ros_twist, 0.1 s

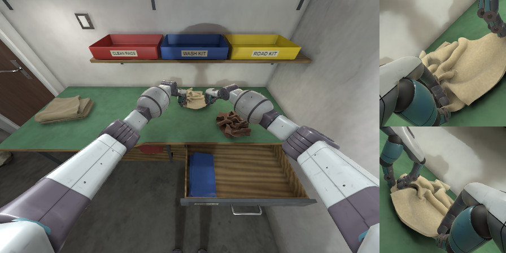R 962 -139 854, 21 12 -97, 87 43 24, 0, tips 20 48 152, 26 68 153, 5 68 154. L 991 59 820, 4 -2 -100, -91 40 -4, 4, tips 22 -48 151, 30 -70 153, 6 -74 153. Base. Head 0 49. Camera 180 0 1464, 66 0 -75, 0 -100 0

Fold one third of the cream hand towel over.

right_twist: {linear: {x: 0.000, y: 0.000, z: 0.000}, angular: {x: 0.00, y: 0.00, z: 0.00}}
right_gripper: {position: 0.000}
right_thumb: {thumb_x: 0.000, thumb_y: 0.000, thumb_z: 0.000}
right_index: {index_x: 0.000, index_y: 0.000, index_z: 0.000}
right_middle: {middle_x: 0.000, middle_y: 0.000, middle_z: 0.000}
left_twist: {linear: {x: 0.000, y: 0.000, z: 0.000}, angular: {x: 0.00, y: 0.00, z: 0.00}}
left_gripper: {position: 0.000}
left_thumb: {thumb_x: 0.007, thumb_y: -0.037, thumb_z: -0.018}
left_index: {index_x: 0.000, index_y: 0.023, index_z: -0.014}
left_middle: {middle_x: 0.000, middle_y: 0.016, middle_z: -0.009}
cmd_vel: {linear: {x: 0.000, y: 0.000}, angular: {z: 0.00}}
head: {pan: 0.00, tilt: 0.00}
